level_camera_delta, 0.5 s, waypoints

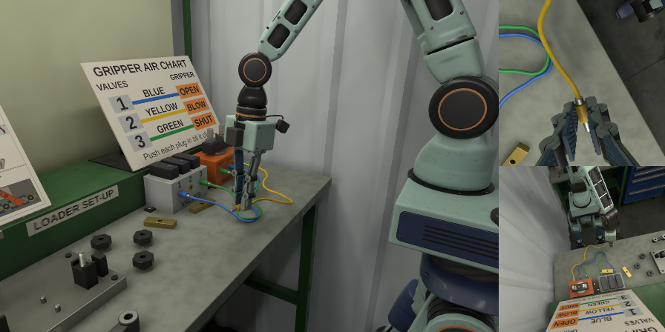R -11 347 714, -9 99 -7, 68 1 -73, 14. Camera 443, 0 35 94, 100 -1 0

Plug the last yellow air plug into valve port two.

R467479554499576500486
